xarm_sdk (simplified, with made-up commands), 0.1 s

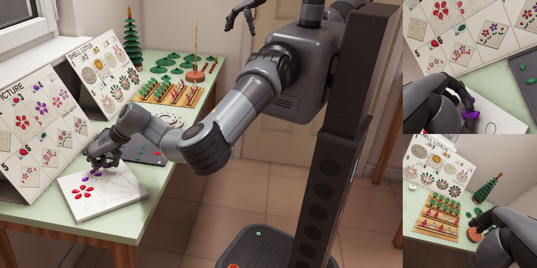R 418 -299 1096, 0 1 -100, 100 0 0, 96, tips 17 -13 122, 29 106 123, 6 107 125, -18 107 121. L 487 423 794, 5 -6 -100, -74 -67 0, 5, tips 17 -30 107, 25 -58 109, 6 -45 65, -13 -42 58. Camera -252 1021 1455, 46 -73 -50, -83 -55 3
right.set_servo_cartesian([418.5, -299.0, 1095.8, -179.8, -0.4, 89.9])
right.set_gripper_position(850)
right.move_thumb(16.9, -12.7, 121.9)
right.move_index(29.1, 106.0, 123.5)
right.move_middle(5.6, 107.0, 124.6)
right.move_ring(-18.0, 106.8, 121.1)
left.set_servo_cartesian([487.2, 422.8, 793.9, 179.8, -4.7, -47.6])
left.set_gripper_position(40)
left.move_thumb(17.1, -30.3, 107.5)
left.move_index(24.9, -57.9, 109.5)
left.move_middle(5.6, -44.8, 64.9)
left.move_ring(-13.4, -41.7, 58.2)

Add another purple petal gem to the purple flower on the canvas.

right.set_servo_cartesian([418.5, -299.0, 1095.7, -179.8, -0.4, 89.9])
right.move_thumb(16.8, -12.7, 121.9)
left.set_servo_cartesian([484.9, 440.9, 793.6, 179.6, -4.2, -38.1])
left.set_gripper_position(0)
left.move_thumb(17.8, -34.0, 106.1)
left.move_index(24.9, -53.7, 107.5)
left.move_middle(5.6, -44.9, 64.9)
left.move_ring(-13.3, -41.5, 58.7)
